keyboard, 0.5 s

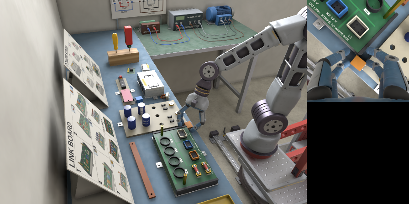R 149 696 720, -30 90 -31, -87 -14 47, 38, tips 18 -26 146, 18 28 146, -18 29 147, -18 -28 147. Base. Camera 715, 0 62 79, 100 0 0

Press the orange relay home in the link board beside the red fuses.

> a4 r43 w2 i2 q5 l1 x5 thumb 0 0 2 index 0 2 2 middle 0 3 2 ring 0 -4 1
